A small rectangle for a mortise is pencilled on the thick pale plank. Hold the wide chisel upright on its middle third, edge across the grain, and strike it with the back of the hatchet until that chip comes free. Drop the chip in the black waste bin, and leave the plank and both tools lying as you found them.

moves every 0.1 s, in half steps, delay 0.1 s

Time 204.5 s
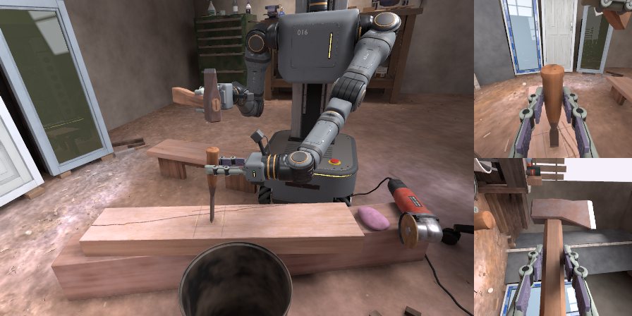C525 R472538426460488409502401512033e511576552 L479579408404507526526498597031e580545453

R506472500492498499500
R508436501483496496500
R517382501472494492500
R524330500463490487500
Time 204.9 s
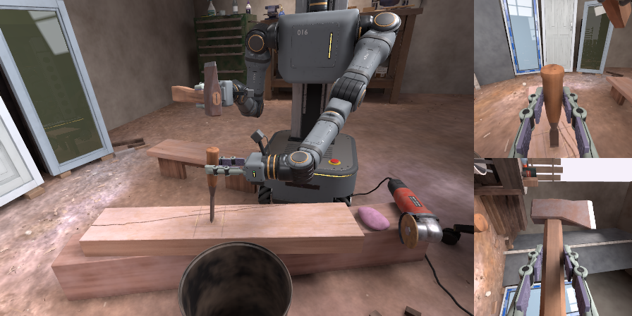C525 R473531426462483409500402519033e510576549 L479579408404507526526498597031e580545453

R528312502458490489500
R527326503461490489500
R511448504488494495500
R490632504530500503500
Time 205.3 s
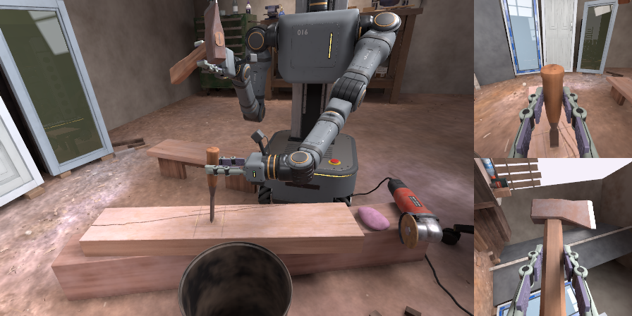C525 R477506426464469412492407536033e511578535 L479579408404507526526499597031e580545453

R465804493577506515500
R445904479613512523500
R460792484
R498534507508502501500
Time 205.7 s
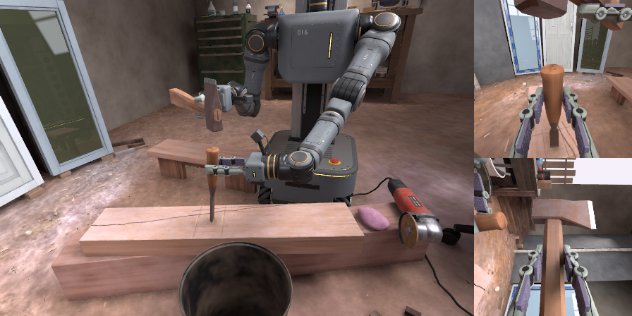C525 R470555423461506408503400492034e509576551 L479579408404507526526498597031e580545453

R531338526453494485500
R535254525439492484500
R537234515431490488500
R529278506442494492500
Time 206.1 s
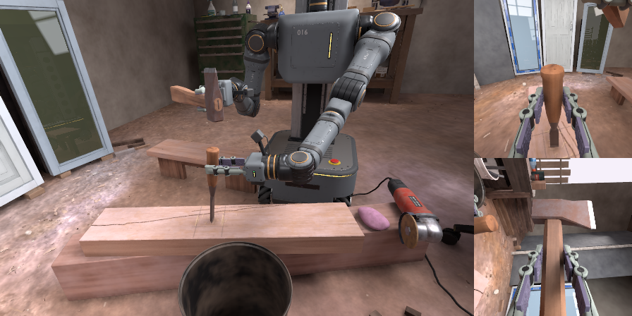C525 R474527426464486408495402517033e506576548 L479579408404507526526499597031e580545453

R521322503455496494500
R517362501464496495500
R504478502492498499500
R486652502533504508500
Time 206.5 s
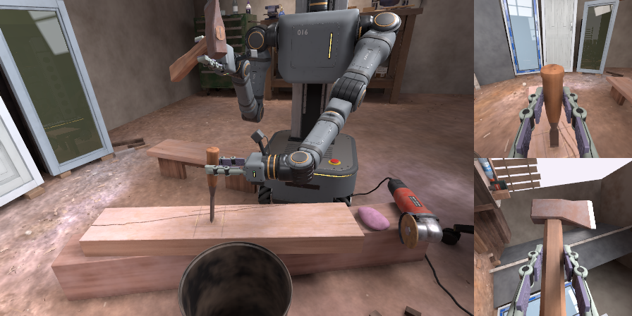C525 R477505426465469412491407536033e510578535 L479579408404507526526499597031e580545453

R465812493578508517500
R445906479613512523500
R460792484
R498534507508502501500
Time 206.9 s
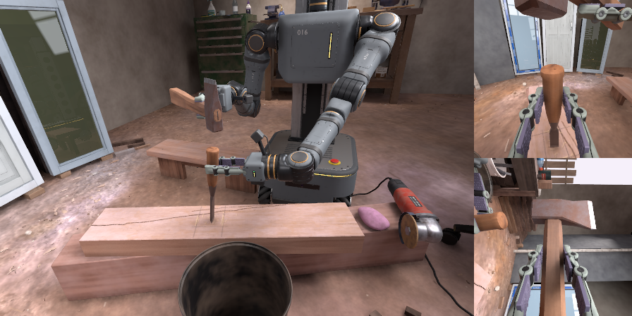C525 R470555423462507408503400491034e508576551 L479579408404507526526498597031e580545453

R531338526451494487500
R536254527436492484500
R537236518434492488500
R528280508447494491500
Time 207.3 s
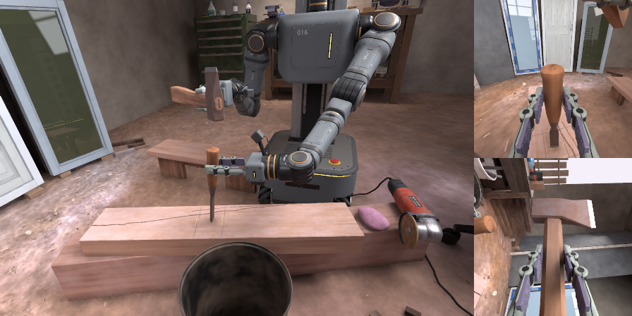C525 R474527426464486408495402517033e506576548 L479579408404507526526499597031e580545453

R523324502454494493500
R517362501464496495500
R504480502492500499500
R486650502533504508500
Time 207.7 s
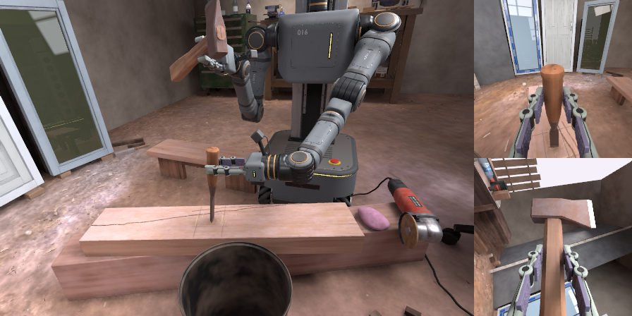C525 R477505427465469412492407536033e510578535 L479579408404507526526499597031e580545453

R464812492580508515500
R443906478615512522500
R457794484585508516500
R499536508506500500500
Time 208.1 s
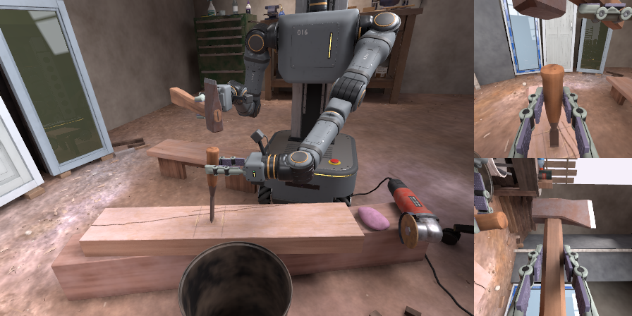C525 R470555423461508408502400491034e508576551 L479579408404507526526498597031e580545453

R532338528450494488500
R538254525434492485500
R537236515434492488500
R528280508447494491500
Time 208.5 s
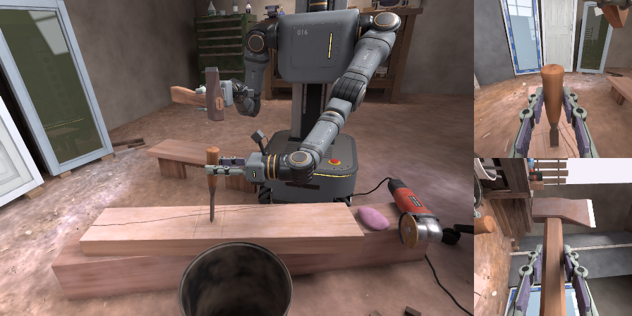C525 R475527426464484408496402519033e506576549 L479579408404507526526499597031e580545453

R521324503458496491500
R517362501466496495500
R504478502492498499500
R486652502532504506500
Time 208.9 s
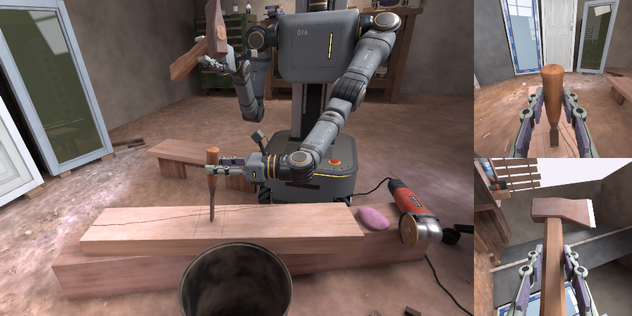C525 R477505426465469412492407536033e510578535 L479579408404507526526498597031e580545453

R462812493580508515500
R443906478615512522500
R460792484
R499536508506502500500
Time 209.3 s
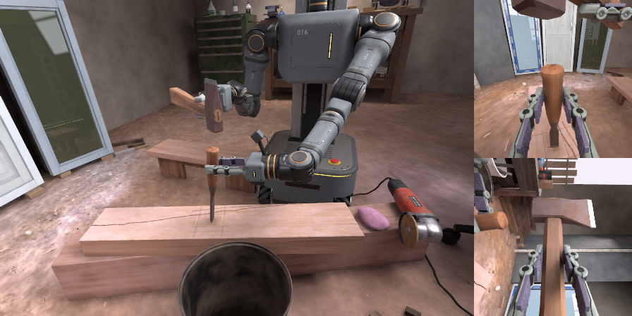C525 R470555423462508408502400490034e508576551 L479579408404507526526498597031e580545453

R532338528450494488500
R536254527433492484500
R537236515434490488500
R528280508447494491500
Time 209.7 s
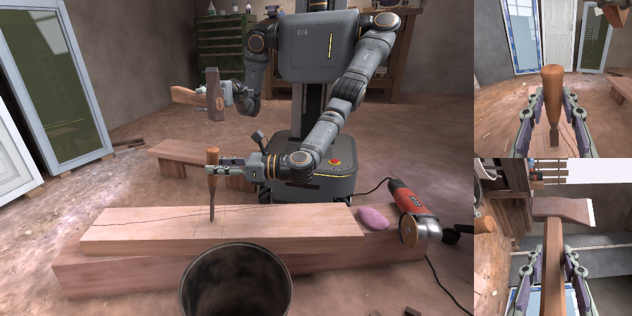C525 R475527426464484408495402518033e506576549 L479579408404507526526499597031e580545453

R521324503457496493500
R517362501466496495500
R504478502492498499500
R486650502533504508500
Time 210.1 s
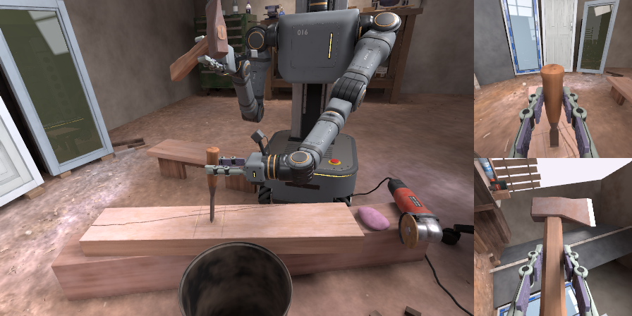C525 R477505427465469411492407536033e510578535 L479579408404507526526498597031e580545453

R464812492577508515500
R443906478613514523500
R459794483585510516500
R499536508508502501500
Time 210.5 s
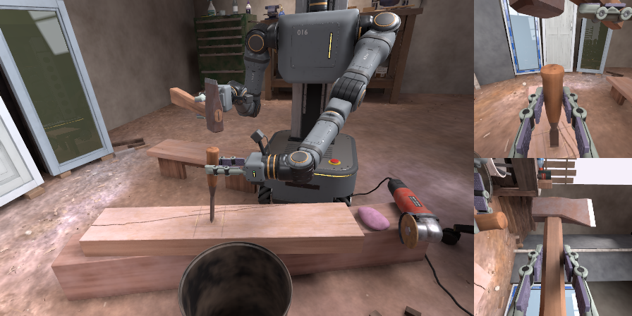C525 R470555423461507408503400491034e509576551 L479579408404507526526498597031e580545453

R528376529458494489500
R526358527460494490500
R519396515
R508460506490498498500
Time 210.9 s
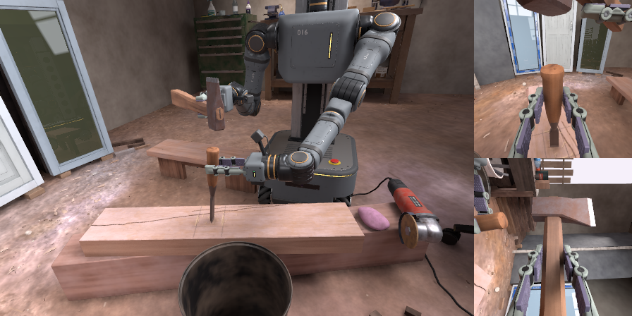C525 R473540427463493407498400508033e507575554 L479579408404507526526499597031e580545453

hold
hold
hold
R507454499487498498500 L503498503
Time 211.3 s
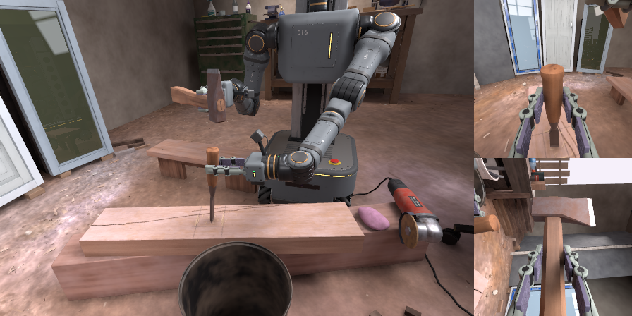C525 R474538427464493407498400509033e506575554 L479579408404507526526498597031e580545453

R513412499476498497500
R521350500462496493500
R525314502455496494500
R525314502455496494500
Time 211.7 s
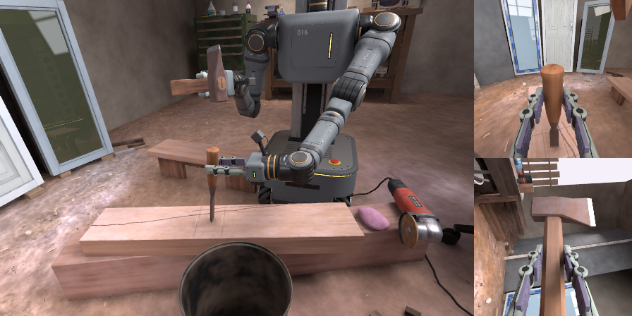C525 R476520427465480409495403523033e508577545 L479579408404507526526498597031e580545453

R520366504468496496500
R498540504507500502500
R474720501552506511500
R443866483596512519500
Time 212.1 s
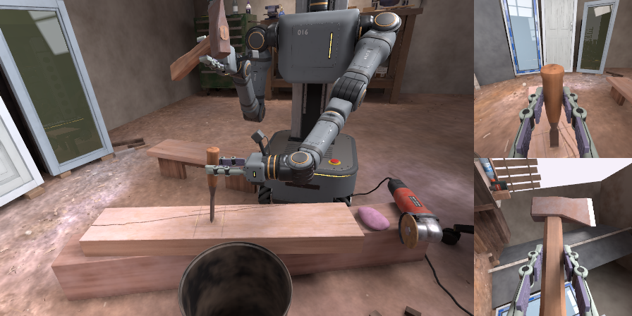C525 R476517427465478409495403526033e509577544 L479579408404507526526499597031e580545453

R432882474610512523500
R469670492549506510500
R521414521469496492500
R544290533442492485500
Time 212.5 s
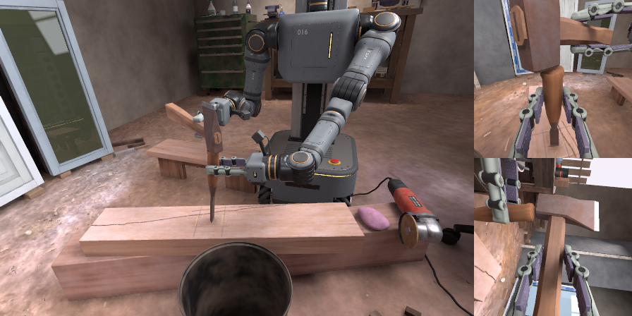C525 R470554424462504408502400495033e508575553 L479580408404506526526499597031e580545453

R547232523433490487500 L500498503
R537260513443492489500
R527302503452494491500
R520344501462496493500
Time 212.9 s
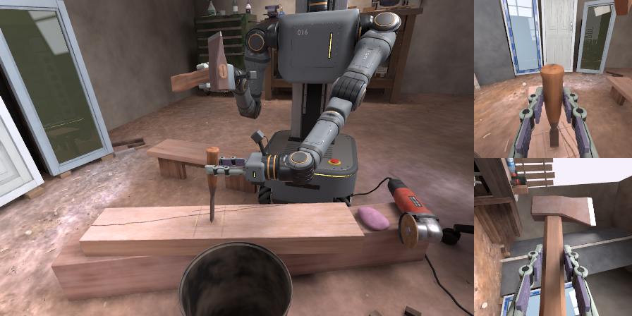C525 R477515427465477409494404527033e508577543 L479579408404507526526498597031e580544452

R514404501
R494564502511502504500
R472734501555506511500
R443870483598512521500
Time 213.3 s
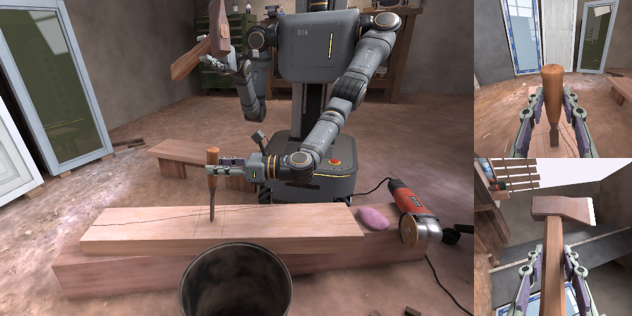C525 R477511427465473410494405531033e512578536 L479580408404506526526499597031e580544452

R432882474610512523500
R469670492549506510500 L503498503
R523414520469496492500
R544290533442492485500
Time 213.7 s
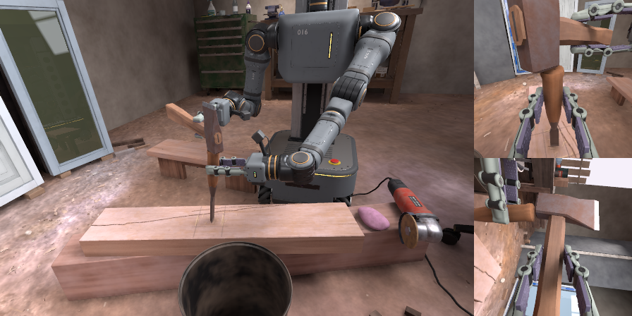C525 R470554424462504408502400495034e508575553 L479580408404506526526498597031e580545453

R547232523433490487500 L500498503
R537260513443492489500 L503498503
R527302503452494491500
R520344501462496493500
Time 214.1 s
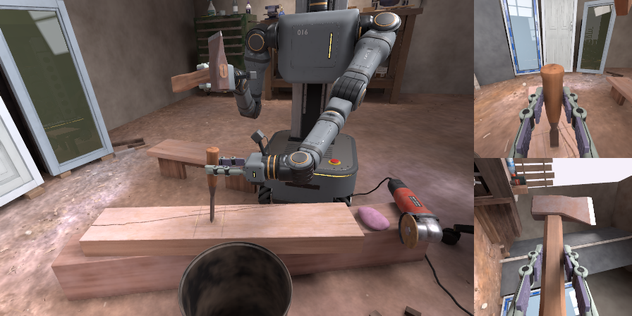C525 R477516427465477409494404527033e509577543 L479580408404506526526498597031e580544452

hold
R494564502511502504500
R472734501556506512500
R443870483599512520500
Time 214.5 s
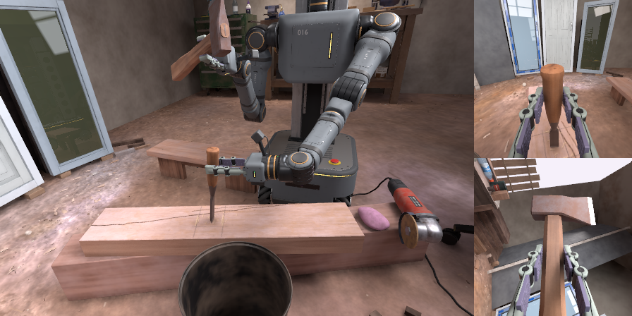C525 R477511427465473410494405531033e512578536 L479580408404506526526499597031e580544452

R432884474610512523500
R469670492549506510500
R523414520469496492500 L503498503
R542292533449494481500
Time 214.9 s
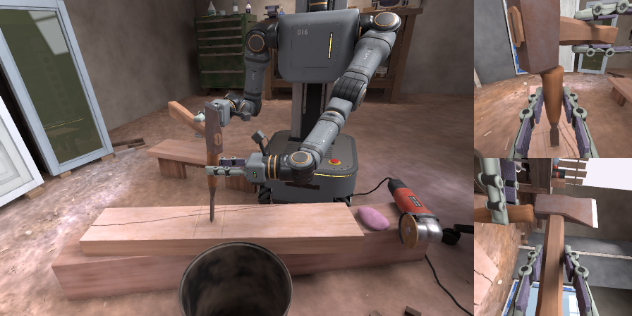C525 R471554425462502408503400496034e508575554 L479580408404506526526499597031e580545453

R544232523436492484500
R536260514444492488500
R525302505452494491500
R521342500459496496500
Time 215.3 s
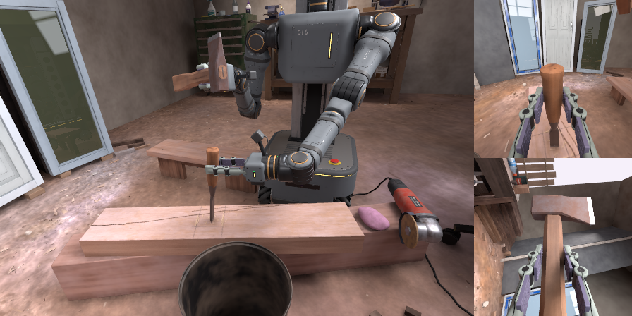C525 R477516427465477409494404526033e508577543 L479580408404507526526499597031e580544452

R513404499473498497500
R494564502511502504500
R472734501555506511500
R443870483599512520500
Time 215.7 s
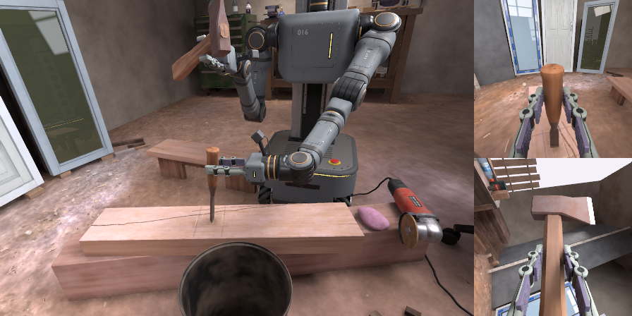C525 R476517427465477409495404526033e509577544 L479580408404506526526499597031e580545453

R434882476610512523500
R471670494550506509500
R523412520469496492500
R540290531447494482500
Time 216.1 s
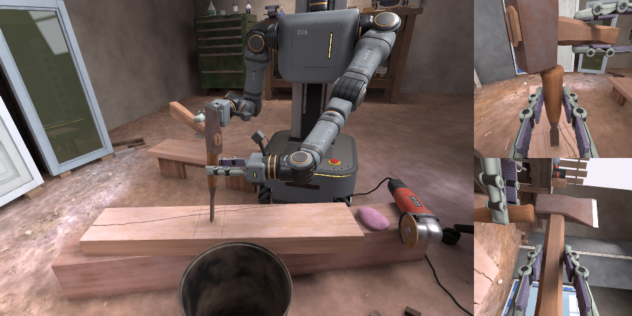C525 R471554425462503408502400496034e508575554 L479580408404506526526499597031e580545453

R544234523434490485500
R536262514444492488500
R528304505452494491500
R521344500462496493500
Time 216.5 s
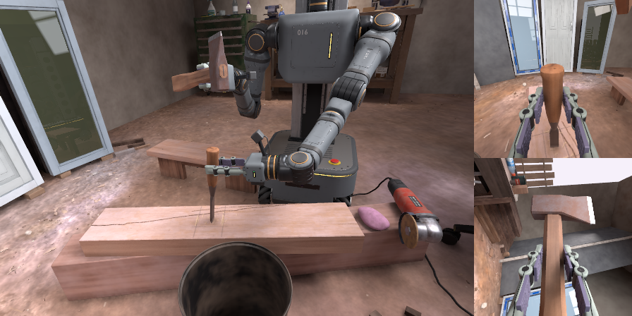C525 R477516427465477409494404527033e508577543 L479580408404507526526499597031e580544453

hold
R493564501511502504500
R472734501555506511500
R443870483599512520500
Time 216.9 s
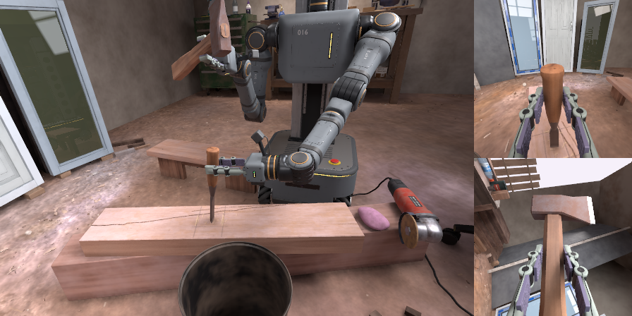C525 R477511427465473410494405531033e512578536 L479580408404506526526499597031e580545453

R434882476610512523500
R469670492549506510500
R521414521469496492500
R542292533449494481500
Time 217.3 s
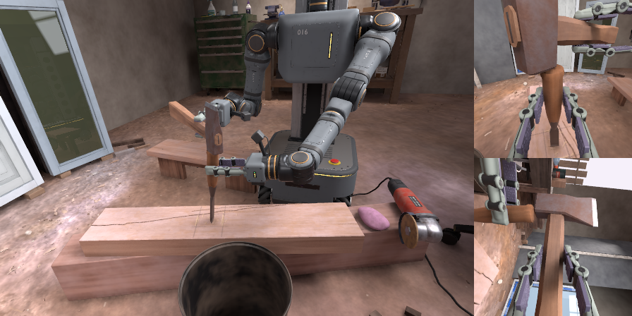C525 R471554425462503408503400496034e508575554 L479580408404506526526499597031e580545453

R544234523436492484500
R537260513444492488500
R527302503452494491500
R520342501458494494500
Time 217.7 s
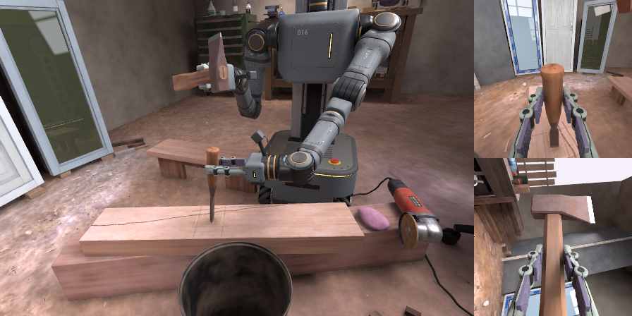C525 R477516427465478409494404526033e509577543 L479580408404507526526499597031e580544453

hold
R494564502511502504500
R473734500555506511500
R443870483599512520500
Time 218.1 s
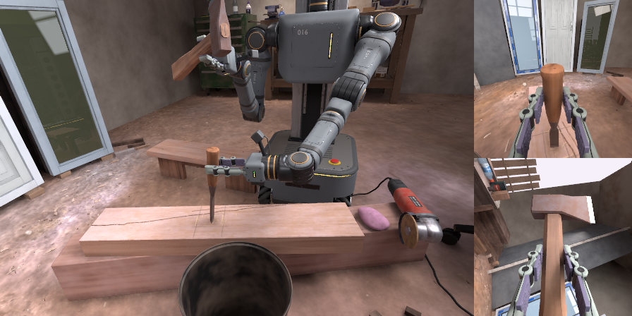C525 R477511427465473410494405531033e511578537 L479580408404506526526499597031e580545453

R432882474610512523500
R469670492549506510500
R521424521472498492500
R532362533466496485500
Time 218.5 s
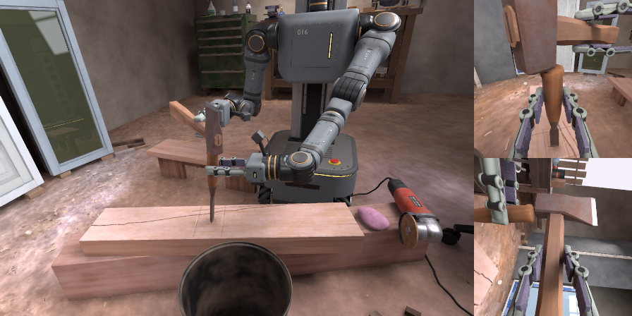C525 R471554425462502407503400496034e508575554 L479580408404506525525499597031e580545453

R528368523
hold
R505474503
hold
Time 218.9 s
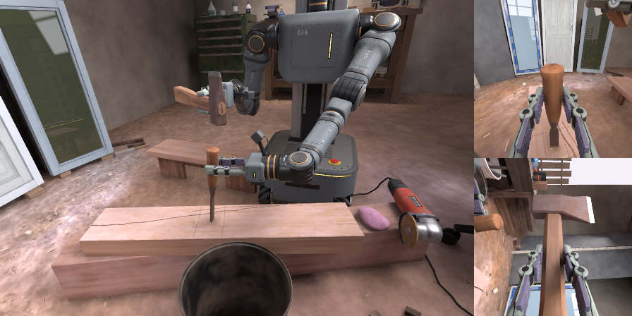C525 R474539428464494407499400507033e506574554 L479580408404507526526499597031e580544453

hold
R503492503494500500500
hold
hold
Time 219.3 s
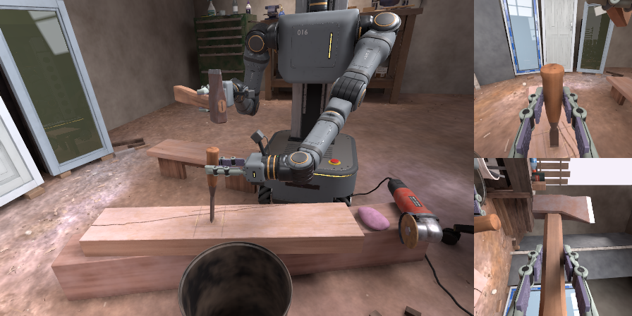C525 R474538428464492407499400509033e506574555 L479580408404507526526499597031e580545453

R503492500
hold
hold
R501494502496500498500
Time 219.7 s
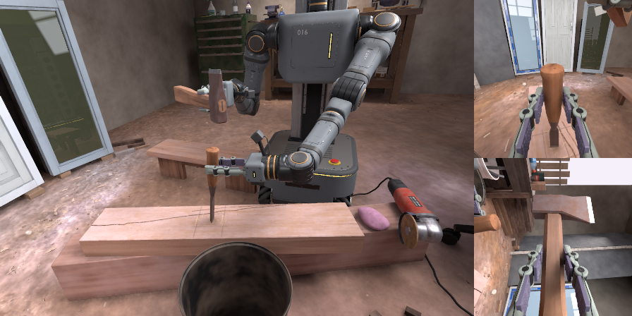C525 R474538428464492407499400509033e506574554 L479580408404507526526499597031e580545453

R501494502
hold
hold
R496510495501492504500
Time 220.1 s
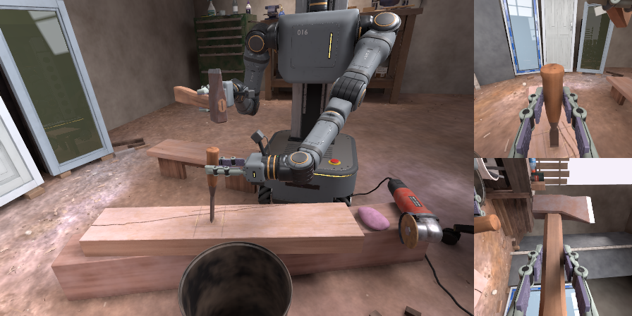C525 R474538428464492407498400509033e506574555 L479580408404507526526499597031e580545453

R488528489505484512500
R481550485510474518500
R474562483516470521500
R477558486514474519500
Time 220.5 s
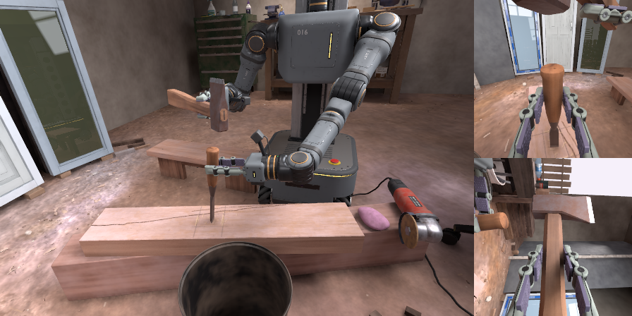C525 R472546425476495403506400504033e486566560 L479580408404507526526499597031e580545453

R481548490512480514500
R488536495507488508500
R494526500
R496520501498502501500
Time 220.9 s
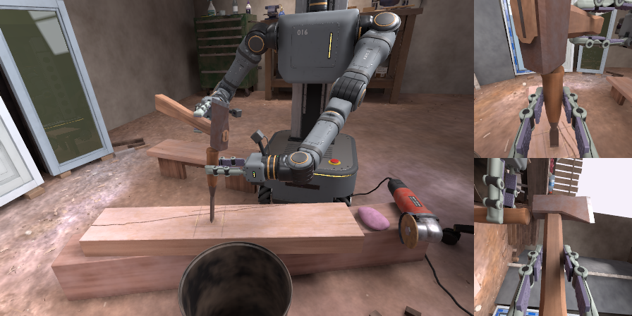C525 R469554424486500401512401498033e477559561 L479580408404507526526499597031e580545453

R498514501497506500500
R498512501497516500500
R498510501498524501500
R500506503500530503500
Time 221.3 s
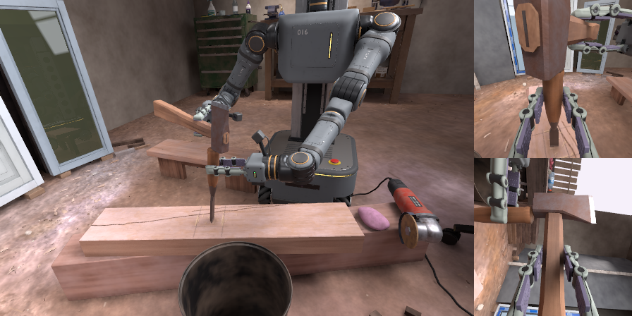C525 R469555424480497402511401501033e486566560 L479580408404506526526499597031e580545452

R498504501498534504500
R498504501498536504500
R500504500498536504500
R500504500501534504500
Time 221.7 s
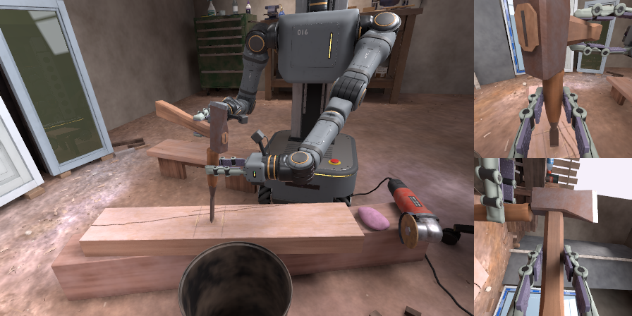C525 R469555424463495407511401501033e507575554 L479580408404507526526498597031e580544452

R500504500501530504500
R497504500501522504500
R497502500
R499486498
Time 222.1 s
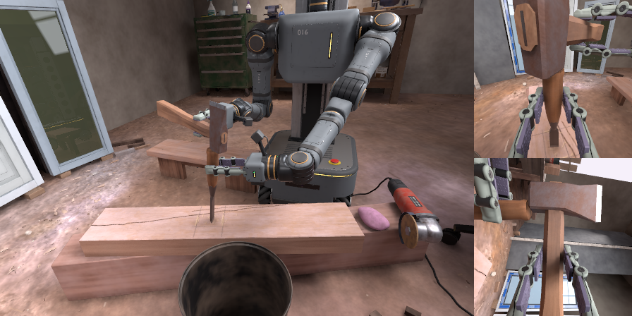C525 R469555424451493413512401501033e522577549 L479580408404507526526498597031e580544452

R502466499
R506436498
R511410498
R514408498
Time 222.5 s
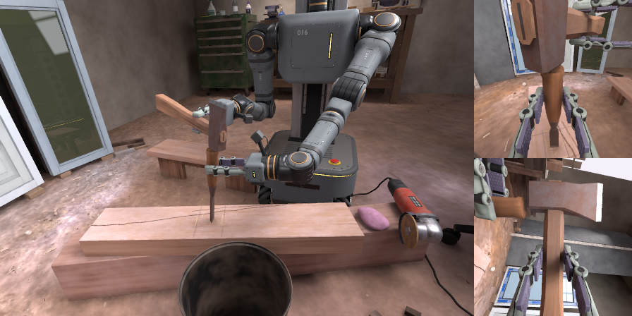C525 R470549423450496414513401497033e525577545 L479580408404507526526498597031e580545453

R511424498
R507450499
hold
hold
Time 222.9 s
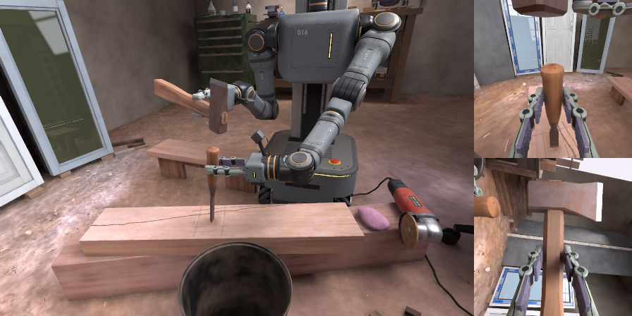C525 R471540423450495413513401498033e527577540 L479580408404507526526499597031e580545453

hold
hold
hold
R504468502489498494500
R508436503481494487500 L503498503
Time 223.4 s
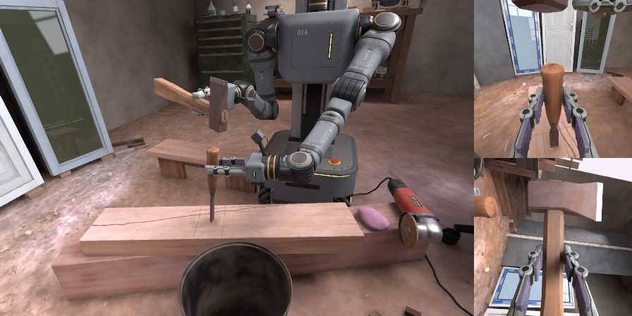C525 R471540423450495413513401498033e527577540 L479580408404507526526499597031e580545453

R511394506470490481500
R512364508461488476500
R514346509455486473500
R515340508454486471500
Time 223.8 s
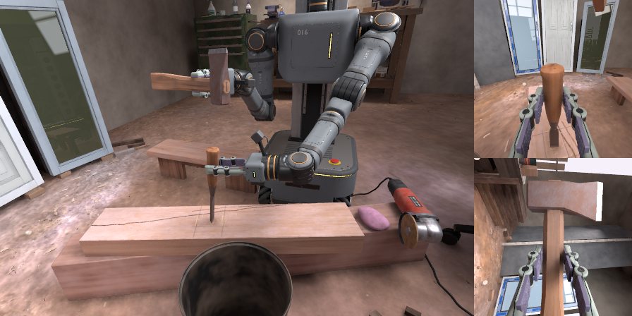C525 R472521424454485412500401517033e522578535 L479580408404507526526499597031e580544452

R515360508461486476500
R509410508473490484500
R491566508508496501500
R472734501551504519500
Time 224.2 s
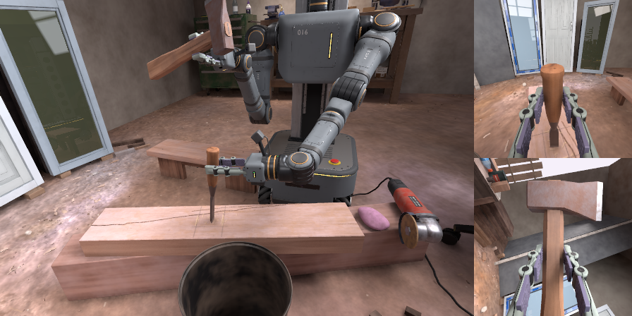C525 R474506425458476413489406532033e515578529 L479580408404506526526499597031e580544452

R452870484592510536500
R448884474606512543500
R479672494548504516500
R518414521473496487500
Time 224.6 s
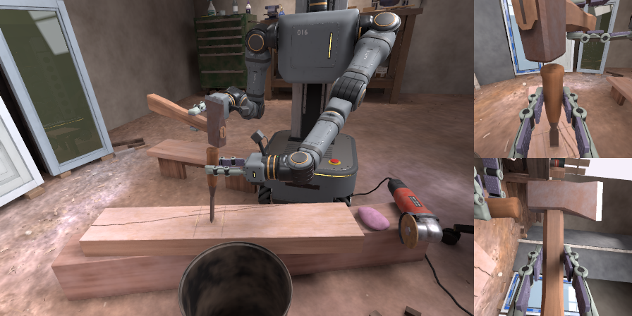C525 R467556421455506411507401490036e513577547 L480580408404507526526498597031e580544452

R533284532445492473500 L498498504
R538232523438492477500
R533260511446492478500
R527302503456494483500
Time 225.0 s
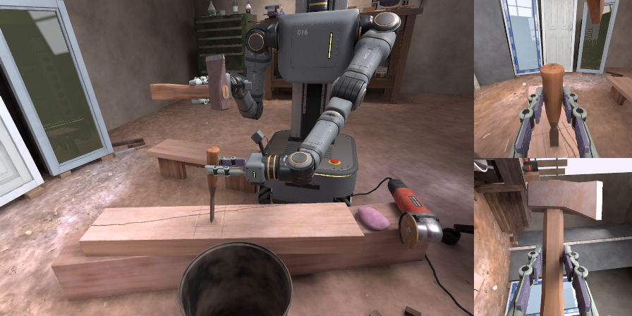C525 R471523425457487411493402518033e510577541 L479580408404506526526499597031e580544452

R520342501463496487500
hold
R494564502511502506500
R473732500551506522500
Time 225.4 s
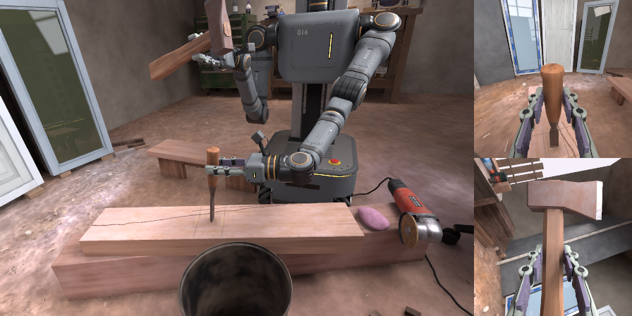C525 R473506425458477412488406531033e514578529 L479580408404506526526498597031e580544452

R453870483594510538500
R448884474606510543500
R481668493546504516500 L503498503
R517412520471496485500
